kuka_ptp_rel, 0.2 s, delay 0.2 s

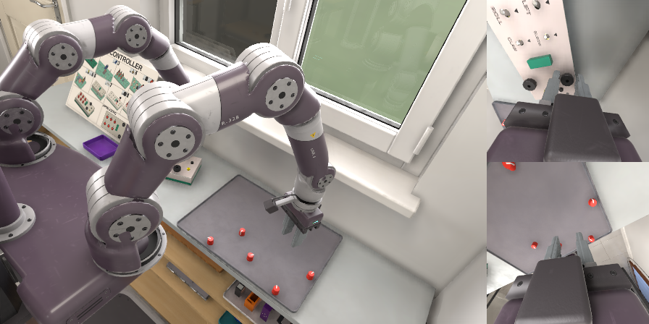R joints 28 26 32 92 0 29 -5, 404 -371 860, 0 0 -100, -39 -92 0, 32. L joints -10 45 26 77 0 32 104, 501 109 802, 0 0 -100, 100 5 0, 32. Torso joints 683. Base. Camera -137 -519 1507, 66 41 -63, 60 -79 13

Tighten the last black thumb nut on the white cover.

; hold
